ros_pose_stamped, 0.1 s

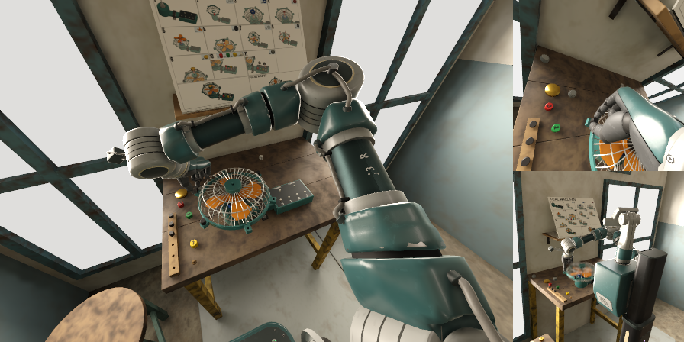R 464 18 133, 0 -1 -100, 87 -50 0, 1, tips 16 36 124, 16 59 125, 7 45 63, -10 43 56, -22 42 51. Base. Head -21 43. Camera 70 -31 499, 71 -26 -66, -36 -93 -2
pose: {position: {x: 0.4639, y: 0.0183, z: 0.1330}, orientation: {x: 0.865, y: 0.502, z: -0.002, w: 0.003}}
gripper: {position: 0.0013}
thumb: {thumb_x: 0.0163, thumb_y: 0.0359, thumb_z: 0.1239}
index: {index_x: 0.0157, index_y: 0.0592, index_z: 0.1250}
middle: {middle_x: 0.0067, middle_y: 0.0453, middle_z: 0.0627}
ring: {ring_x: -0.0101, ring_y: 0.0431, ring_z: 0.0559}
little: {little_x: -0.0217, little_y: 0.0416, little_z: 0.0510}
base: {forward: 0.0000, left: 0.0000, turn_left: 0.000}
head: {pan: -0.364, tilt: 0.759}

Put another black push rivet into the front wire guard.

pose: {position: {x: 0.4645, y: 0.0194, z: 0.1298}, orientation: {x: 0.865, y: 0.502, z: -0.001, w: 0.002}}
gripper: {position: 0.0000}
thumb: {thumb_x: 0.0173, thumb_y: 0.0509, thumb_z: 0.1179}
index: {index_x: 0.0184, index_y: 0.0437, index_z: 0.1189}
middle: {middle_x: 0.0066, middle_y: 0.0444, middle_z: 0.0634}
ring: {ring_x: -0.0102, ring_y: 0.0434, ring_z: 0.0556}
little: {little_x: -0.0214, little_y: 0.0416, little_z: 0.0510}
